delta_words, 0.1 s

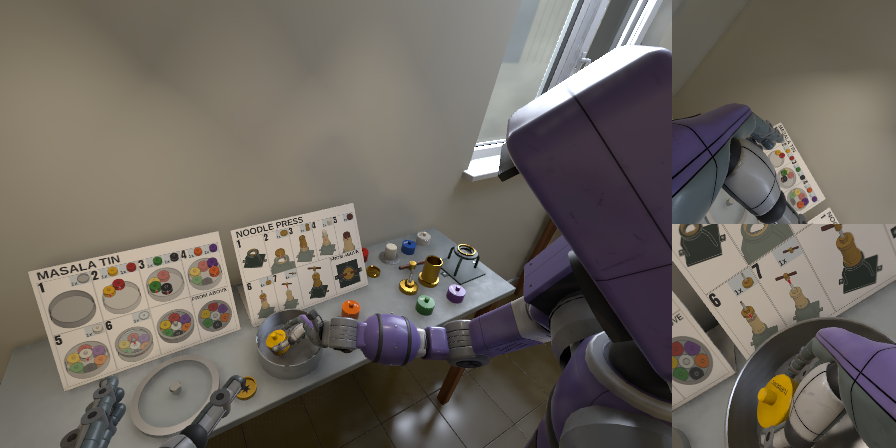R -110 746 539, -82 55 -17, 1 31 95, 38, tips 15 12 125, 15 85 126, 6 45 62, -10 43 56. L -136 298 156, 0 18 98, 99 -10 2, 96, tips 15 12 123, 21 -106 124, 4 -106 125, -13 -107 122. Base. Camera 1631, 3 55 84, 100 -6 0

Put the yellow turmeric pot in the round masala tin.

R right 2 open 3t500498500i500502500m500500500r500500500 B500500500
